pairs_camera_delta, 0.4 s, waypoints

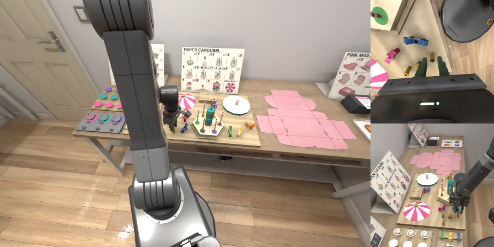R -64 20 784, 0 64 77, -38 71 -59, 27. Camera 685, 0 -64 -77

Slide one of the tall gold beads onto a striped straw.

position x=+0 y=+6 z=+6
